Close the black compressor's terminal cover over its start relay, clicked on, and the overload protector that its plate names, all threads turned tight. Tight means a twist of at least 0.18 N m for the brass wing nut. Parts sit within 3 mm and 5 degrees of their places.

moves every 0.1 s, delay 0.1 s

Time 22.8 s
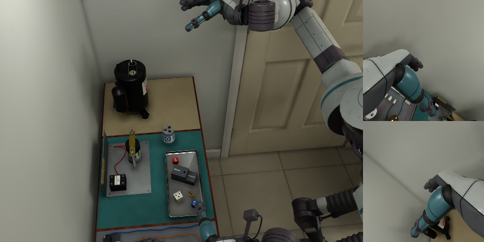C550 R504682514406532489490504599119t521486652i530630654m506630655e613713577 L497710341452544576579483560119t521513652i530370654m506370654e588778266

hold
B500501500
B500505500
B499511500
B498517500
B498522500
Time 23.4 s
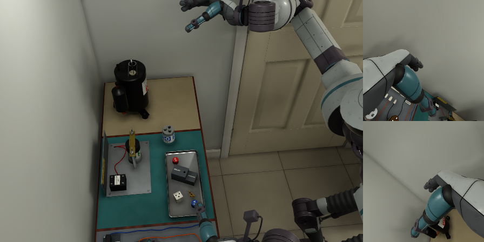C550 R504682510406532489490504599119t521486652i530630654m506630655e613714573 L497710338452544576579483560119t521513652i530370654m506370654e588778262

B498526500
B498529500
B498532500
B497535500
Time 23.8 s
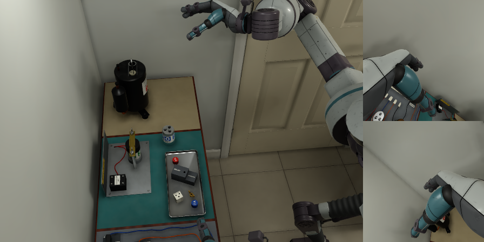C550 R505682498406532489490504599119t521486652i530630654m506630655e614714561 L498710325452544576579483560119t521513652i530370654m506370654e589778250

B497537500
B497537500
B497537500
B497536500
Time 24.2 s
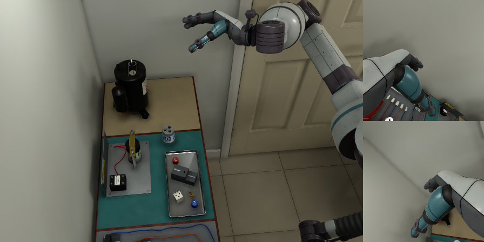C550 R507682482406532489490504599119t521486652i530630654m506630655e616714545 L500711309452544576579483560119t521513652i530370654m506370654e591778234

B497535500
B498532500
B498529500
B498525500
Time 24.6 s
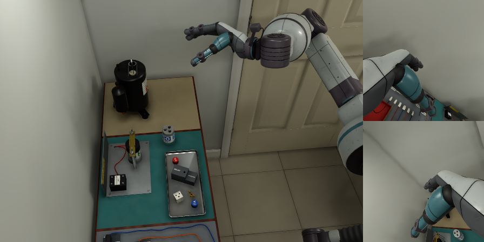C550 R508681467406532489490504599119t521486652i530630654m506630655e617713531 L501711295452544576579483559119t521513652i530370654m506370654e592778221

B498521500
B499516500
B499511500
hold
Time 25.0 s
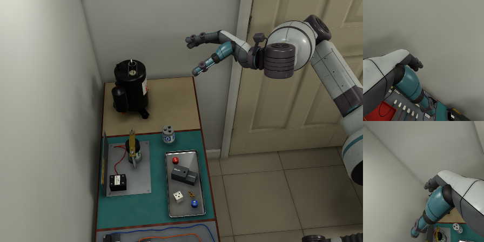C550 R509681460406532489490504599119t521486652i530630654m506630655e618713524 L502711288452544576579483559119t521513652i530370654m506370654e593778213

hold
hold
hold
hold
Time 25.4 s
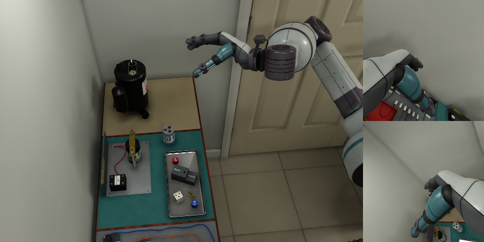C550 R509682461406532489490504599119t521486652i530630654m506630655e618714524 L502710288452544576579483559119t521513652i530370654m506370654e593778213

hold
hold
hold
hold
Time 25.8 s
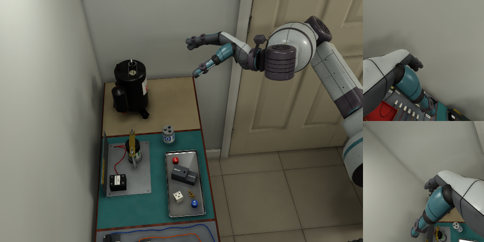C550 R509682460406532489490504599119t521486652i530630654m506630655e618713524 L502710288452544576579483559119t521513652i530370654m506370654e593778213

hold
Ri501500500m501500500
Ri503500500m502500500
Rm503500500
Ri503501500
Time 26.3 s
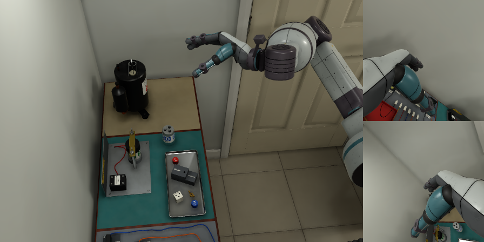C550 R509682460406532489490504599119t521486652i533629654m508630655e618713524 L502710288452544576579483559119t521513652i530370654m506370654e593778213

hold
hold
hold
R498504491500496499500i500497501m500499500
R496509482501491497500t500504501i500493501m500496500
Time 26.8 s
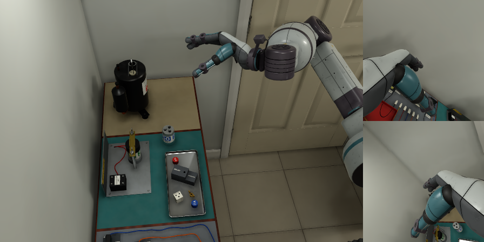C550 R508683458407533485486504599119t521486652i534629654m509630654e618714524 L502710288452544576579483559119t521513652i530370654m506370654e593778213

R494514480502484494500t500507501i500490501m500492500
R494517482502479492500t500510501i500490500m500490500
R495520485502475492500t500510501i500490500m500489500
R495522486503472492500t500511500i500490500m500489500
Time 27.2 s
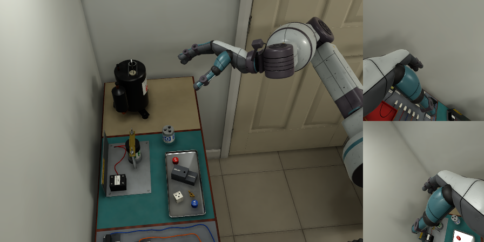C550 R506690450417543464461504592101t522497653i534617655m509619654e623717526 L502710288452544576579483559119t521513652i530370654m506370654e593778213

R495523487505471492500t500511500i500490500m500489500
R494524487506472492500t500511500i500489500m500489500
R494525487506472493500t500510500i500489500m500489500
R493525487506472494500t500510500i500489500m500489500
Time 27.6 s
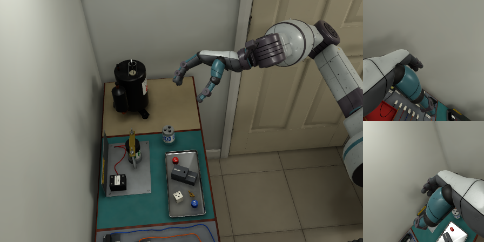C550 R505702442447557437425504566071t522511653i534601655m509604655e629722528 L502711288452544576579483559119t521513652i530370654m506370654e593778213

R493525489507472495500t500510500i500489500m500489500e499509501
R493526489508472496500t500510500i500494500m500489500
R493527488508472496500t500509500i500495500m500495500
R493526487509472497500t500508500i500496500m500495500
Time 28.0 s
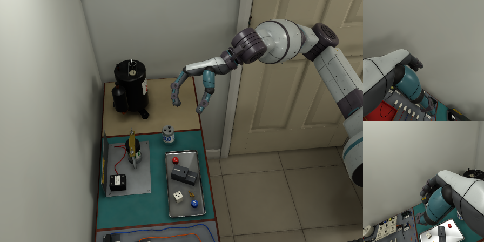C550 R503713437479567429405503531050t522523653i534593655m509593655e627724528 L502710288452544576579483560119t521513652i530370654m506370654e593778213

R494526487509472498500t500503500
R494527487509472499500t500499500i500499500m500499500
R494527487509473500500t500505499i500496499m500496499
R494527487509473501500t500501500i500499500m500499500e470501490
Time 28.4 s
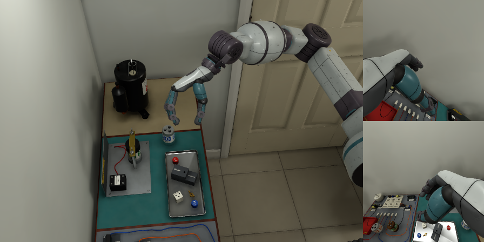C550 R502724432504576435400503496045t522525653i534590655m509590654e618723525 L502710288452544576579483560119t521513652i530370654m506370654e593777213

R494528487509472502500t500505499i500498499m500498499e469503489
R495528487509472503500t500499500i500502500m500501500e467502487
R496528486509473504500
R496528486509473504500
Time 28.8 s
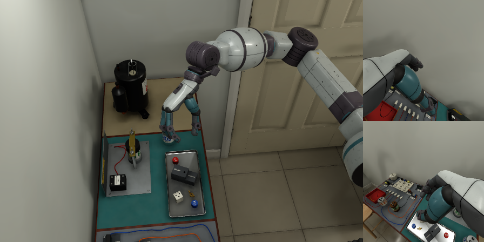C550 R501738426526585455412502453043t522527653i534590654m509589654e605724520 L502711288452544576579483560119t521513652i530370654m506370654e593777213

R497528487508473505500
R497528488507473506500
R497529488507473507500e472508484
R498528488506472508500
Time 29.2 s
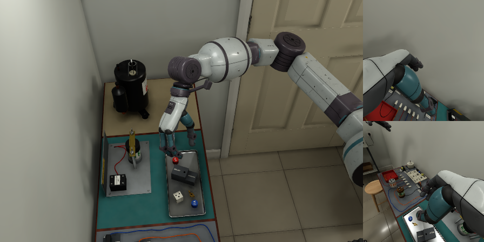C550 R500748422532591473433501426043t521526653i534590654m509590654e592726514 L502710288452544576579483560119t521513652i530370654m506370654e593777213

R498529488505472508500
R499528489505473508500
R500529489504473509500
R500529490503473509500e483501487
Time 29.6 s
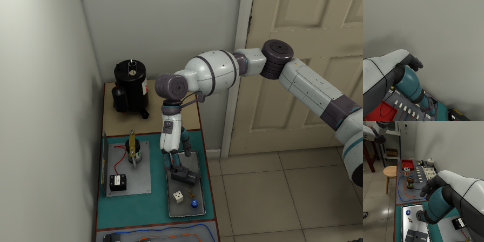C550 R499763418525597494473501404043t521526653i534590654m509590654e582728507 L502710288452544576579483560119t521513652i530370654m506370654e593777213

R500530491501473509500
R500529492501473509500
R500530493500473509500e486500488
R500529493499473509500
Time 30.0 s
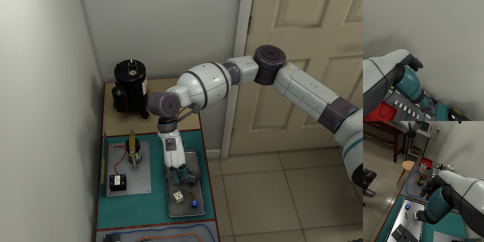C550 R499776415513599502513500401043t521526653i534590654m509590654e576730502 L502710288452544576579483560119t521513652i530370654m506370654e592778213

R500527494498474509500
R501527495497476508500e490501491
R501526497497481506500e495499495
R500525498498486505500e494506495
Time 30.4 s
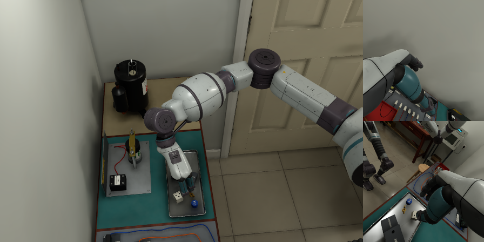C550 R499787413501600500543500410043t521526653i534590654m509590654e572730499 L502711288452544576579483560119t521513652i530370654m506370654e592778213

R500522499499492502500e497507497
R500517499e498502498
R500508500e499498499
Re500498500
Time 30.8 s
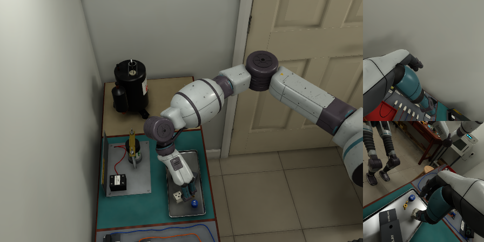C550 R499793413501600500547500412043t521526653i534590654m509590654e571732498 L502711288452544576579483559119t521513652i530370654m506370654e593778213

R499499500500500501500
R500500500
R500499500
R500490497
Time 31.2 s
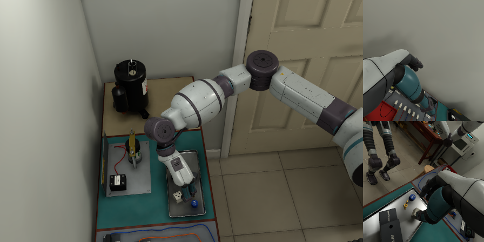C550 R498793413500600500547500412043t521526653i534590654m509590654e571731498 L502711288452544576579483559119t521513652i530370654m506370654e593778213

R499479494
R499470492
R498466491
R499470492
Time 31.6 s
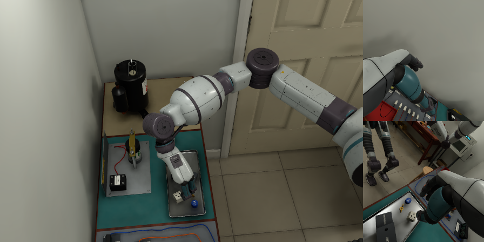C550 R498780409500600500547500412043t521526653i534590654m509590654e570726496 L502710288452544576579483560119t521513652i530370654m506370654e593778213

R499477493
R499489496
R499496499
hold
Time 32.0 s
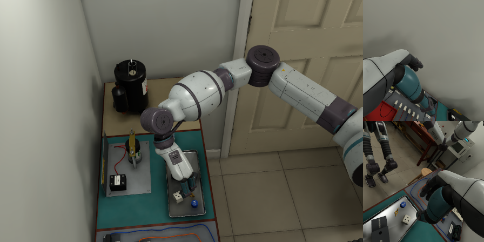C550 R498775408500600500547500412043t521526653i534590654m509590654e569723495 L502711288452544576579483559119t521513652i530370654m506370654e593778213

hold
R498507505e500506501
R495516509e499512501
R494532510
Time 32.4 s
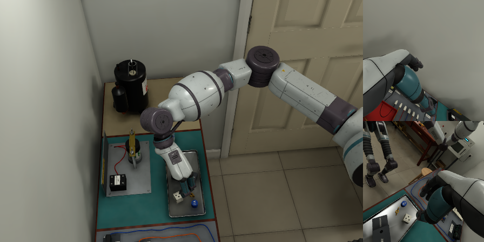C550 R496780410500600500547500412043t521526653i534590654m509590654e569726495 L502710288452544576579483560119t521513652i530370654m506370654e593778213

R494542508
R496542506
R498535504
R499525502
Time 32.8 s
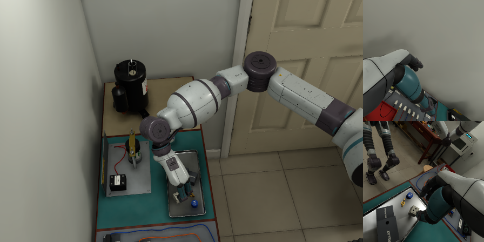C550 R495795412500600500547500412043t521526653i534590654m509590654e569732496 L502711288452544576579483560119t521513652i530370654m506370654e592778213

R500517501
R500509501
hold
R500500500
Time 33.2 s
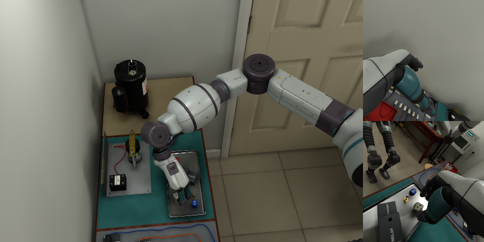C550 R495800413500600500547500412043t521526653i534590654m509590654e569734496 L502710288452544576579483559119t521513652i530370654m506370654e592778213

hold
R500501499
R499508499
R499515498e496496496
R499517499
R500514500
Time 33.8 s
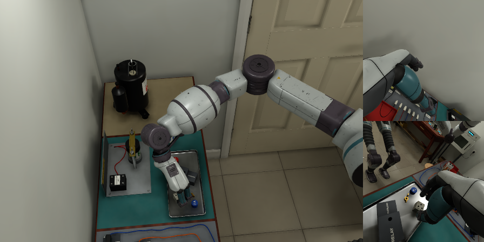C550 R494804412500600500548500412043t521526653i534590654m509590654e568733495 L502711288452544576579483560119t521513652i530370654m506370654e592778213

R500511501
R500506500
R500503500
hold
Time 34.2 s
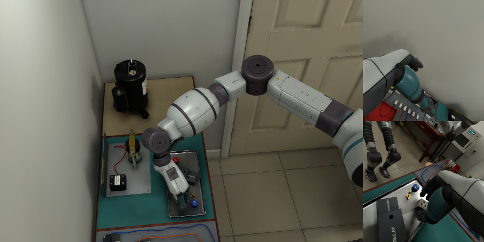C550 R494808412500600500547500412043t521526653i534590654m509590654e567734494 L502710288452544576579483560119t521513652i530370654m506370654e592778213

Rt500501500i500499500m500499500
Rt500505500i500496500m500496500
hold
Ri500496500m500496500
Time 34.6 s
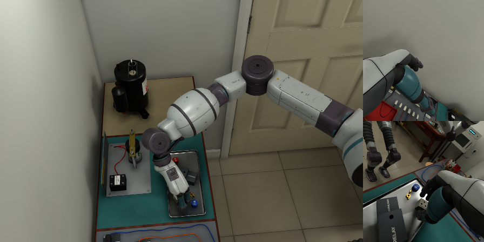C550 R494808412500600500547500412037t522530653i534587654m509587654e568734494 L502710288452544576579483559119t521513652i530370654m506370654e592778213

Rt500503500i500496500m500496500
Rt500503500i500496500m500496500
Rt500503500i500496500m500496500
Rt500503500i500496500m500496500
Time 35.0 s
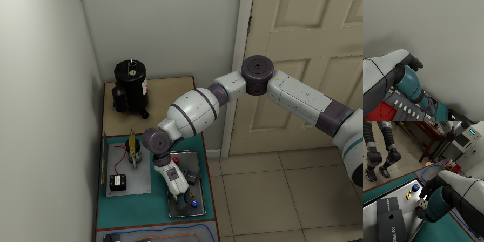C550 R494808412500600500547500412028t522533653i534582654m509581654e568734494 L502710288452544576579483559119t521513652i530370654m506370654e592778213

Rt500504500i500496500m500496500
Rt499500500i500496500m500496500
Rt500505499i499498500m500498500
Rt501520495i499492498m500493497
